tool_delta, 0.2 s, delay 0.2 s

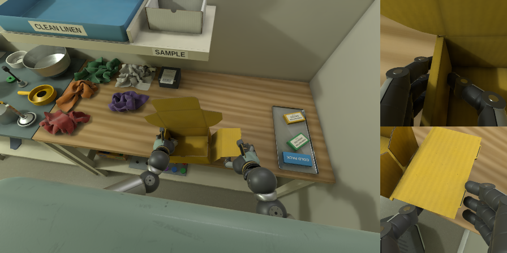R 192 673 271, -3 77 64, 92 -24 32, 54, tips 0 -36 145, 23 37 147, 0 35 146, -23 34 146. L -112 772 392, 1 68 73, 100 2 -3, 3, tips 0 12 142, 23 -12 148, 0 -9 147, -23 -7 145. Base. Head 8 59. Camera 814, 0 86 52, 100 0 0

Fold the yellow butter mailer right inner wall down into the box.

R542457501501491540499t500500501i500498499m500499500r500500500 L493502504500498502497t500486494i500515494m500512495r500507497 B500500500
